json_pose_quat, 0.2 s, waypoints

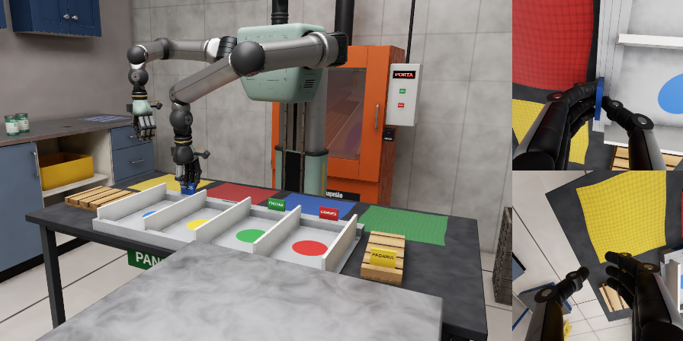R 398 -422 191, 0 0 -100, 1 100 0, 24, tips 0 -22 145, 23 20 147, 0 20 146, -23 20 147. L 437 -96 63, -10 -3 -99, 96 24 -11, 1, tips 0 12 144, 23 -7 146, 0 -7 146, -23 -7 146. Base. Camera 1297 973 460, -73 -64 -25, -66 75 1
{"right": {"position": [0.398, -0.422, 0.191], "rotation": [0.002, -0.005, -1.000, -0.001], "gripper": 0.024, "thumb": [0.000, -0.022, 0.145], "index": [0.023, 0.020, 0.147], "middle": [0.000, 0.020, 0.146], "ring": [-0.023, 0.020, 0.147]}, "left": {"position": [0.437, -0.096, 0.063], "rotation": [0.031, -0.613, -0.788, 0.045], "gripper": 0.001, "thumb": [0.000, 0.012, 0.144], "index": [0.023, -0.007, 0.146], "middle": [0.000, -0.007, 0.146], "ring": [-0.023, -0.007, 0.146]}, "base": [0.000, 0.000, 0.000]}

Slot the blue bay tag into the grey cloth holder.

{"right": {"rotation": [0.003, -0.008, -1.000, -0.002], "gripper": 0.025}, "left": {"position": [0.438, -0.096, 0.054], "rotation": [0.031, -0.610, -0.791, 0.041], "gripper": 0.000, "thumb": [0.000, -0.016, 0.128], "index": [0.023, 0.011, 0.137], "middle": [0.000, 0.013, 0.136], "ring": [-0.023, 0.011, 0.137]}}
